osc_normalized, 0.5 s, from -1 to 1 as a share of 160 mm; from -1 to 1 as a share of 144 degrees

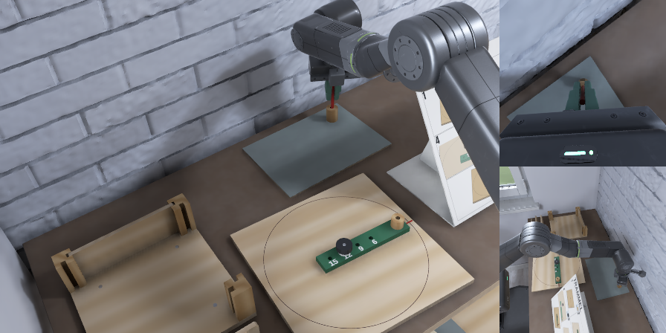R 818 -217 76, 22 -12 -97, -57 -82 -3, 7. Base. Camera 50 483 814, 64 -37 -67, -58 -80 -11

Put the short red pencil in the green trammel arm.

[-0.225, 0.238, 0.330, 0.000, 0.000, 0.000, 1.00, 0.000, 0.000, 0.000]
